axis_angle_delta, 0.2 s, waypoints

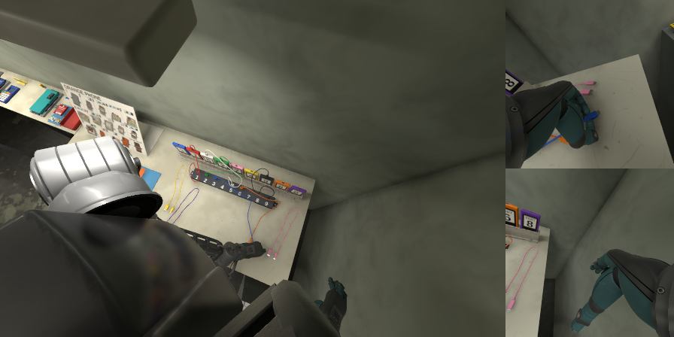R 250 -266 257, -1 0 -100, 100 0 -1, 96, tips 15 -12 123, 21 106 124, 4 106 125, -13 107 122. L 133 -56 -2, -1 -9 -100, -90 44 -3, 5, tips 17 -32 106, 18 -61 108, 6 -43 74, -10 -40 66. Base. Camera 191 42 971, 19 25 -95, 80 -59 0

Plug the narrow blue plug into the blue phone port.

right position: 0.0 0.1 0.0; rotation: 0.99 0.14 -0.03 0.8
left position: 0.1 0.0 -0.5; rotation: 0.55 0.23 -0.80 0.1; gripper: 0.1; thumb: 0.0 -0.1 0.0; index: 0.0 0.5 0.0; middle: 0.0 0.0 0.0; ring: 0.0 0.0 -0.1
base: 0.0 0.0 0.0
